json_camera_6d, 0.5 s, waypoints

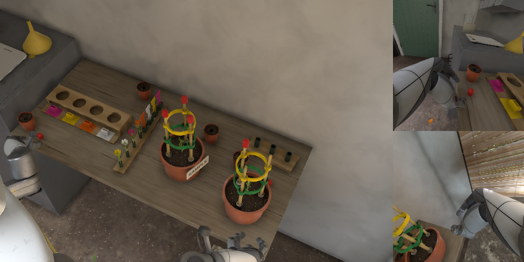R 140 278 1102, 26 -24 94, 94 29 -18, 16, tips 15 28 134, 16 73 136, 7 47 80, -11 44 71. L -588 34 1511, 20 -11 97, 96 23 -18, 28, tips 14 -20 134, 16 -82 136, 7 -47 80, -11 -43 71. Base. Camera 2041, 0 -60 -80
{"right": {"position": [0.140, 0.278, 1.102], "rotation": [0.230, -0.927, -0.296, 0.939, 0.291, -0.184], "gripper": 0.016, "thumb": [0.015, 0.028, 0.134], "index": [0.016, 0.073, 0.136], "middle": [0.007, 0.047, 0.080], "ring": [-0.011, 0.044, 0.071]}, "left": {"position": [-0.588, 0.034, 1.511], "rotation": [0.200, -0.968, -0.153, 0.958, 0.226, -0.176], "gripper": 0.028, "thumb": [0.014, -0.020, 0.134], "index": [0.016, -0.082, 0.136], "middle": [0.007, -0.047, 0.080], "ring": [-0.011, -0.043, 0.071]}, "base": [0.000, 0.000, 0.000]}

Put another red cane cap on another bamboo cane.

{"right": {"position": [0.139, 0.278, 1.101], "rotation": [0.230, -0.927, -0.297, 0.939, 0.291, -0.184], "gripper": 0.015, "thumb": [0.015, 0.029, 0.134], "index": [0.016, 0.073, 0.136], "middle": [0.007, 0.047, 0.080], "ring": [-0.011, 0.044, 0.071]}, "left": {"position": [-0.585, 0.025, 1.542], "rotation": [0.202, -0.966, -0.160, 0.959, 0.228, -0.166], "gripper": 0.021, "thumb": [0.015, -0.025, 0.134], "index": [0.016, -0.075, 0.136], "middle": [0.007, -0.047, 0.080], "ring": [-0.011, -0.044, 0.071]}, "base": [0.000, 0.000, 0.000]}
